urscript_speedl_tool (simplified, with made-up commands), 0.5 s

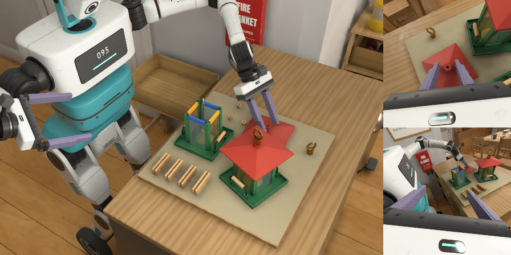R -347 733 782, 71 41 57, 46 33 -82, 128. L 212 948 941, 35 83 -44, -79 0 -62, 48. Base. Camera 1878, -3 71 70, 100 5 0

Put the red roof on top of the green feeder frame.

right: speedl(in_tool([0.000, 0.000, 0.000, 0.00, 0.00, 0.00]), a=5)
right: rq_move(0)
left: speedl(in_tool([0.001, 0.000, -0.001, 0.00, -0.01, 0.00]), a=5)
left: rq_move(255)
set_base([0.000, 0.000, 0.000])
